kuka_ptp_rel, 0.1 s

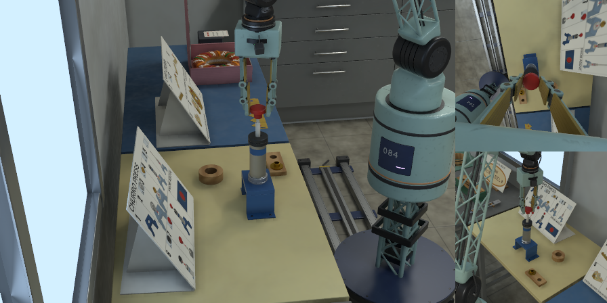R joints 18 21 108 0 51 132, 662 -203 1173, 0 0 -100, 50 -86 0, 46. Torso joints 152. Base. Camera 2008 784 1993, -67 -55 -50, -63 78 -2

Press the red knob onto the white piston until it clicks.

PTP_REL {A1 0.00, A2 0.05, A3 0.14, A4 0.00, A5 -0.19, A6 0.00}
GRIP(37.0)
